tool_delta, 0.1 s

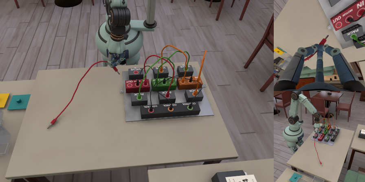R -109 687 764, -17 98 -5, 52 5 -85, 0, tips 0 -7 148, 3 3 147, -9 7 149. Base. Camera 884, 1 76 65, 100 -1 0

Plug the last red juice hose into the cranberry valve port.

R542472489511486497500t500508496i493495496m510491494 B500500500
